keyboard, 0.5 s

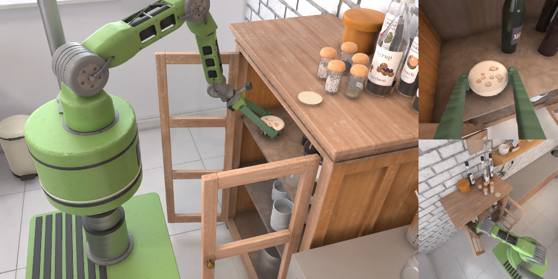R 285 1024 1394, 76 65 6, 9 0 -100, 114. Camera 1898, 1 62 78, 100 -2 0

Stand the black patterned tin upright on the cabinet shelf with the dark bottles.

> z22
